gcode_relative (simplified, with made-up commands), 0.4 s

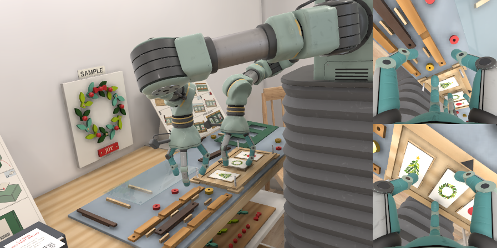R 380 75 50, -1 24 -97, -1 -97 -24, 79, tips 0 -43 146, 43 25 147, -43 25 147. L 410 280 81, 0 -1 -100, 100 0 0, 70, tips 0 43 146, 38 -22 147, -37 -22 146. Base. Camera -139 964 492, 59 -75 -28, -80 -59 -9

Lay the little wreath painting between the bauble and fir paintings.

T1 G91 G1 X-0.1 Y0.4 Z-2.9 A0.0 B0.0 C0.0 S66.8
T1 M100 (thumb) 0.0 -6.8 1.0
T1 M100 (index) 4.0 2.9 3.0
T1 M100 (middle) -4.0 2.8 3.0
T2 G91 G1 X0.0 Y0.0 Z0.0 A0.0 B0.0 C0.0 S70.1
